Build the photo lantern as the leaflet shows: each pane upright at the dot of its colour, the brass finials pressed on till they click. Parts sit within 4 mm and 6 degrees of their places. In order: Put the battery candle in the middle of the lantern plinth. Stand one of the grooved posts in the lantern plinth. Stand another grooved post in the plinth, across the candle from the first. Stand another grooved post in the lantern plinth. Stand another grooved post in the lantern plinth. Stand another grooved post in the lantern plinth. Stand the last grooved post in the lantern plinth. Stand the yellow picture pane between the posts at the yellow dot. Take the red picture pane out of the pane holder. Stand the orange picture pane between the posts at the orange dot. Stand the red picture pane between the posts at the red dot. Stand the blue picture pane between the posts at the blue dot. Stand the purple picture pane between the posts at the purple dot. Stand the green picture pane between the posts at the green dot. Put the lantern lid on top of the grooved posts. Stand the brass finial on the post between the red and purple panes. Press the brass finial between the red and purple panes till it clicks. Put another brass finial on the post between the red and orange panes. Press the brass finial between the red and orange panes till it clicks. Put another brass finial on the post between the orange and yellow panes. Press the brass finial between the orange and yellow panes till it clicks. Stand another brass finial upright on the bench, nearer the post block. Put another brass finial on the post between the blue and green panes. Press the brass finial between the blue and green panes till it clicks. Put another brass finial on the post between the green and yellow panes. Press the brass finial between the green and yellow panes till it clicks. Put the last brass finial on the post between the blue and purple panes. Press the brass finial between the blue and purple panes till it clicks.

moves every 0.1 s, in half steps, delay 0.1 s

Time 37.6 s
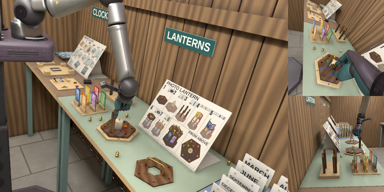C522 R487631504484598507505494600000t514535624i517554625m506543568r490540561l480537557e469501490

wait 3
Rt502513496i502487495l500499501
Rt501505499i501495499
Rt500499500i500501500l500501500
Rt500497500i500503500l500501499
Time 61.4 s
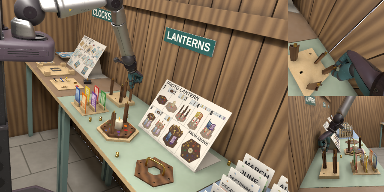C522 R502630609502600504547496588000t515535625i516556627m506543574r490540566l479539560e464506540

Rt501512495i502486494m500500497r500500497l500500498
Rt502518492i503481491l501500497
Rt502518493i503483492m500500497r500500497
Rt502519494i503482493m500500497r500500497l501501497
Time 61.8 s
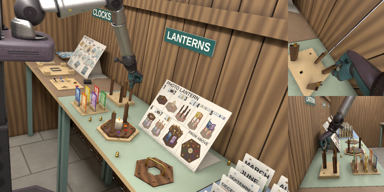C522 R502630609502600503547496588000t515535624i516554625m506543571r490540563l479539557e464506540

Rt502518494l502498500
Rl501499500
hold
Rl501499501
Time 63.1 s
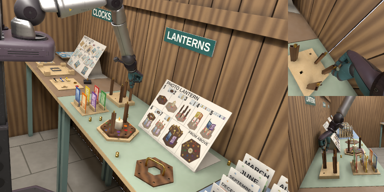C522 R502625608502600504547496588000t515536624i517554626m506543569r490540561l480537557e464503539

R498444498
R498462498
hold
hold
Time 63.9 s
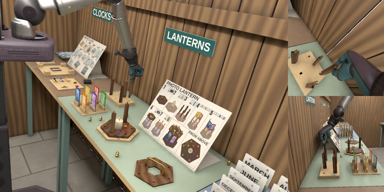C522 R501619605501600503549496587000t515536624i517554626m506543569r490540561l480537557e462495535

R468472392500518498500
R467470379500520498500
R466470373500522500500
R466470373500522500500
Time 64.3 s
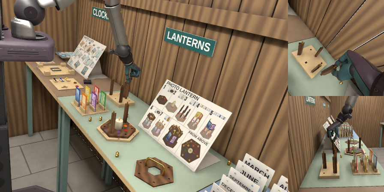C522 R495614586503600504558496581000t515536624i517554626m506543569r490540561l480537557e453483539

R464470373500520500500
R462470375500520500500
R462470375500520500500
R462472375500522500500
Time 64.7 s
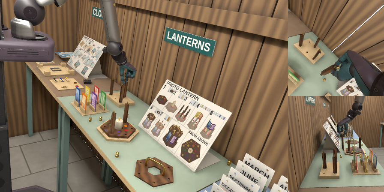C522 R488608562504600504569495572000t515536624i517554626m506543569r490540561l480537557e449474533

R464472373500522500500
R464472373500520500500
R462474375500520500500e487472451
R462482375500520500500
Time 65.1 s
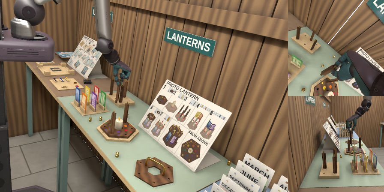C522 R483604542504600503577495564000t515536624i517554626m506543569r490540561l480537557e447468525

R462494375500520500500
R465518381500520500500
R468546391500520500500
R474576418500520500500
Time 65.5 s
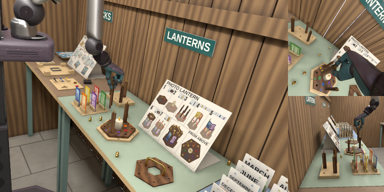C522 R477606522505600503584494554000t515536624i517554626m506543569r490540561l480537557e451470516

R483596447500520500500
R490592475500514500500
R495574490
R496542496500504498500
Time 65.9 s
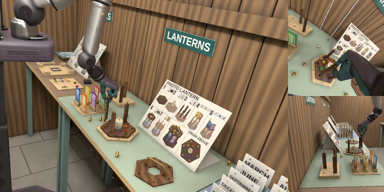C522 R475622515505600503588494546000t515536624i517554626m506543569r490540561l480537557e463487515

hold
R498504498
hold
hold
hold
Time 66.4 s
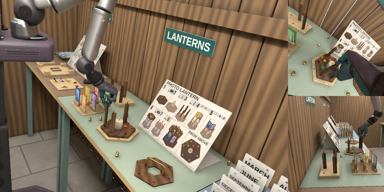C522 R475624515506600503589494545000t515536624i517554626m506543569r490540561l480537557e465490515

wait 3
R498500500
hold
hold
R498498502
R498500502
R498500502
hold
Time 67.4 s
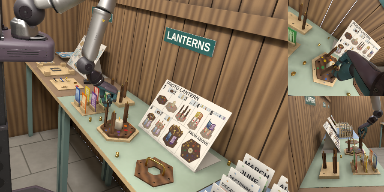C522 R475624516506600503589494546000t515536624i517554626m506543569r490540561l480537557e465490516

R498502500
R498504500
R498506500
R498508498
R498508498
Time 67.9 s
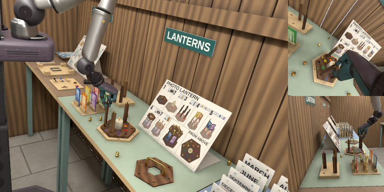C522 R475625516506600503589494546000t515536624i517554626m506543569r490540561l480537557e466492516

R500508498
R500506500
hold
hold
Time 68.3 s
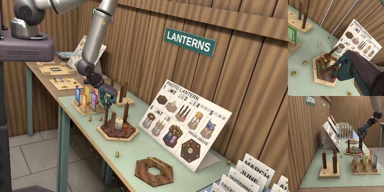C522 R475627516506600503589494545000t515536624i517554626m506543569r490540561l480537557e466493516

hold
R498504498
R498510498
R498512498
R498512500
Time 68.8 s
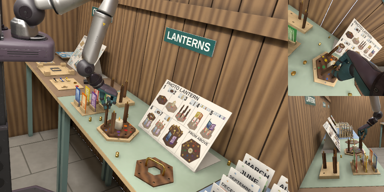C522 R475628516506600503589494545000t515536624i517554626m506543569r490540561l480537557e467495516

R498510500
R498508500
hold
hold
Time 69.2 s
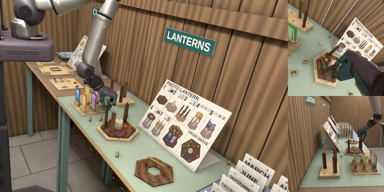C522 R475630516506600503589494545000t515536624i517554626m506543569r490540561l480537557e468496516

hold
Rt501509498i501491497l500499501
R498500498t500501500i500499500l500500501
Rt500498500i500502500l500501500
Rt500496500i500504500l500501499
Rt500490500i499512499m500500501r500500501l500501500
Rt501484499i499518498m500500503r500500502l500501501
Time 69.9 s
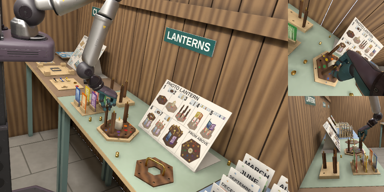C522 R475630516506600503589494546003t514532625i517558626m506543569r490540561l480537557e468496516

Rt501491500i499513499m500499503l500501502
Ri499506500m500500502r500500502l500501502
Rt500501500m500501503r500500502l500501501
Rm500501502r500500502
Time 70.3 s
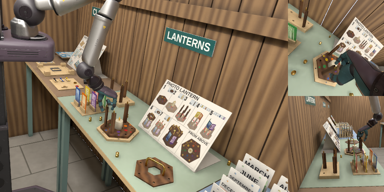C522 R475630516506600503589494546021t515522625i515572625m506543572r490540564l479538559e468496516

Ri500499500r500500502
hold
R498484500
R498460500
R498428502502504496500
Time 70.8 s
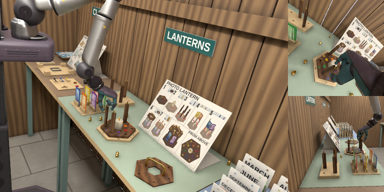C522 R475629516506600503589494545021t515522624i515572626m507544574r490540566l479539559e467494516

R497402506507514487500
R498390522510524479500
R499392550512530473500
R503408580510532473500
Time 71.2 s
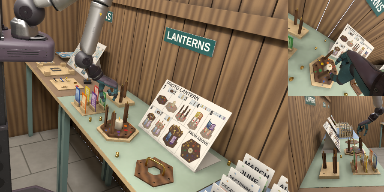C522 R476612518514599506592485537021t515522624i515572626m507544574r490540566l479539559e458479517

R508432604508534473500
R509456618504534478500
R510474626502534482500
R510486630501534486500
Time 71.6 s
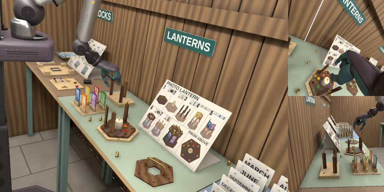C522 R478601536530595505594470517021t515522624i515572626m507544574r490540566l479539559e449474534

R510494632501534490500
R510498632502536496500
R512500633500536502500
R514502631501534508500
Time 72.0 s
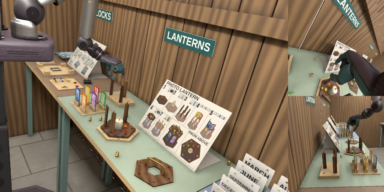C522 R482600562535594498593465495021t515522624i515572626m507544574r490540566l479539559e440474549

R514506631501534514500
R516518627504534518500
R515532623506534524500
R516554609509534527500
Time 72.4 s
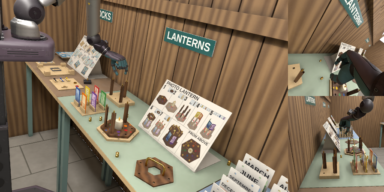C522 R484602582527596493594472478021t515522624i515572626m507544574r490540566l479539559e438480557

R514578589511534529500
R512594559511530527500
R507602531512526523500
R503596510510520517500
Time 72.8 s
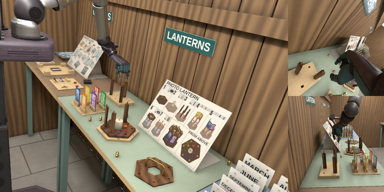C522 R486618598508600495590491458021t515522624i515572626m507544574r490540566l479539559e445495561

R502582500
R500556498
R500530496
hold
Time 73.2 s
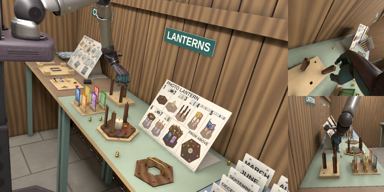C522 R486630598504600498588496453021t515522624i515572626m507544574r490540566l479539559e448505563

hold
R500498498
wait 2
R500498496t500505500i500495500
R501498494
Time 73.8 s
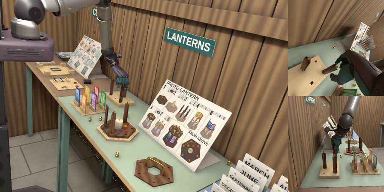C522 R486630598504600498588496453019t515523624i515571626m507544574r490540566l479539559e448505563

Ri500495500
Rt500504500i500495500
Rt500504500i500495500
Rt500504500i500494500
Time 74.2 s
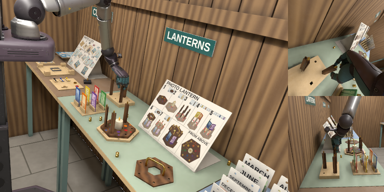C522 R486630598504600498588496453011t515528624i515565626m507544574r490540566l479539559e448505563

Rt499504500i500494500
Rt500504500i501494500
Rt500504500i501494500
Rt500504500i501494500
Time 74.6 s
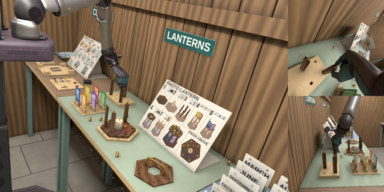C522 R486630598504600498588496453003t515533624i516558626m507544574r490540566l479539559e448505563

Rt500504500i501494500
Rt500503499i500495498
Rt501510496i502489495m500500498r500501498l500501498
Rt502516494i503484493m500500497r500500497l500500497
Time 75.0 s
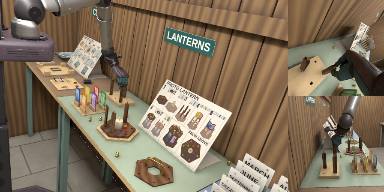C522 R486630598504600498588496453000t515534625i516555626m507544574r490540566l479539559e448505563

Rt502517494i503484493m500500497l501500497
R500498496t502517494m500500497r500500497l501500498
Rm500500497r500500497l501501498
Rm500500497l500500498
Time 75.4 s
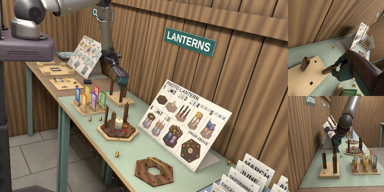C522 R486630598504600498588496453000t515535624i517554625m507544570r491540562l479539556e449505563

R502498496m500500497r499500497l500500498
hold
Rm500500497r500501497l500501498
R500498496
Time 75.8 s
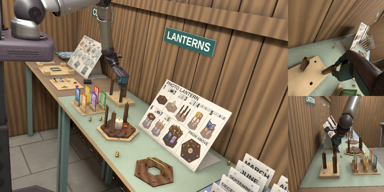C522 R486630597504600498588496453000t515535624i517554625m507544566r490540559l479540553e449505563

Rm500500497r500501498l500501498
hold
hold
Rm500501499r500501499l501499503
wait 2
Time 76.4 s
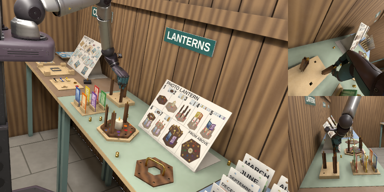C522 R486630597504600498588496453000t515535624i517554625m507545563r490542557l479540554e449505563

Rl501499502
hold
Rl501499502
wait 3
R498476496
R498454496
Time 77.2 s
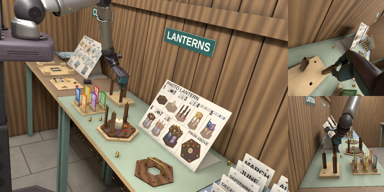C522 R486629597504600498588496453000t515535624i517554625m507545563r490542556l480538556e449504563

R500440496
R500444496
R500462496
R500480498
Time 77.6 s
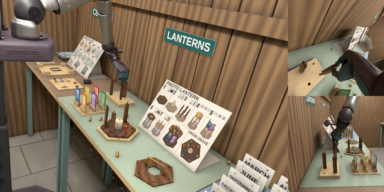C522 R486620597504600498588496453000t515535624i517554625m507545563r490542556l480538556e448497560

hold
hold
hold
R498498496
R496494482
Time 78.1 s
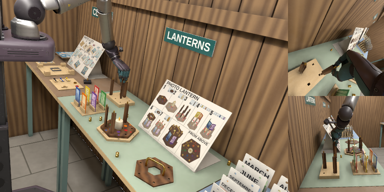C522 R486619597504600498588496453000t515535624i517554625m507545563r490542556l480538556e448496560

R496484456
R495474424502502500500
R492464394
R488460375502504502500
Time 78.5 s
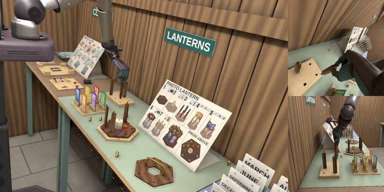C522 R486616587504600499588496452000t515535624i517554625m507545563r490542556l480538556e448489554

R488456367
R488456367500504500500
R488456367500504500500
R488460367
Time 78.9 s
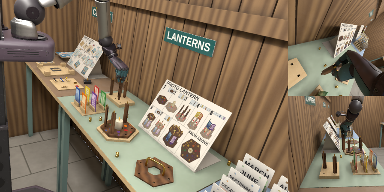C522 R484609565504600499587496451000t515536624i517554625m507545563r490542556l480538556e446477543

R487466363500504500500
R487484365
R488508367500504500500
R489544386
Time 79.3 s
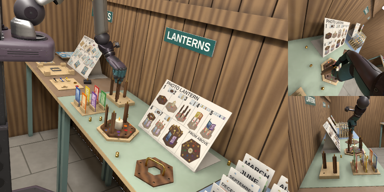C522 R482605544504600499586496449000t515536624i517554625m507545563r490542556l480538556e445470533

R492580418500504500500
R494596452
R496588478502502500500
R497560492
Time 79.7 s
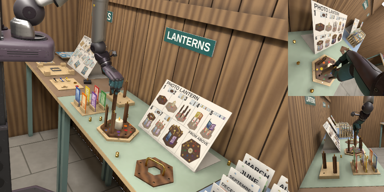C522 R481618531504600499585497448000t515536624i517554625m507545563r490542556l480538556e455482533

R496532496
hold
R498502498
hold
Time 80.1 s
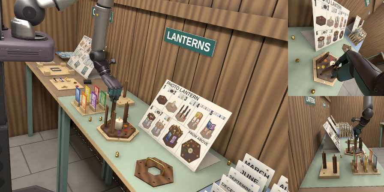C522 R481624531504600500585497447000t515536624i517554625m507545563r490542556l480538556e458486534

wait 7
R498500500
R498502500
R498504500
R500506498
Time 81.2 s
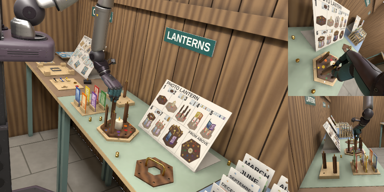C522 R481624531504600500585497447000t515536624i517554625m507545563r490542556l480538556e458486534

R500506498
R500508498
R500508498
R498510498
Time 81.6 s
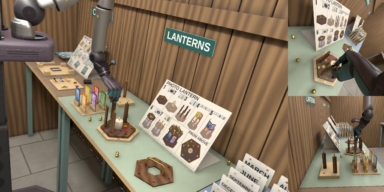C522 R481626531504600500585497447000t515536624i517554625m507545563r490542556l480538556e459488534

hold
hold
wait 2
R500504498
R500510498
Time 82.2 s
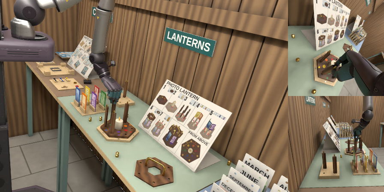C522 R481627531504600500585497447000t515536624i517554625m507545563r490542556l480538556e459489535

R500514498
R498512498
R498510498
R498508498
